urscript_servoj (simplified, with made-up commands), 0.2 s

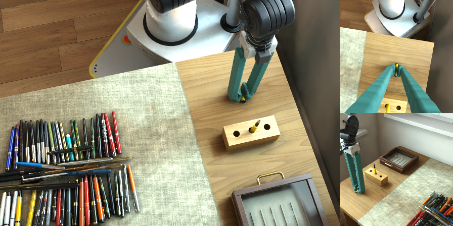R joints -58 -3 128 0 54 11, 300 392 775, 0 0 -100, -74 68 0, 10. Torso joints 116. Camera 954 530 2110, -33 -20 -92, -52 85 1
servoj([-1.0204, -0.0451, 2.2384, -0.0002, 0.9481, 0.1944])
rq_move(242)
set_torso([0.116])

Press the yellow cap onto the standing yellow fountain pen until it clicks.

servoj([-1.0205, -0.0474, 2.2359, -0.0001, 0.9522, 0.1945])
rq_move(255)
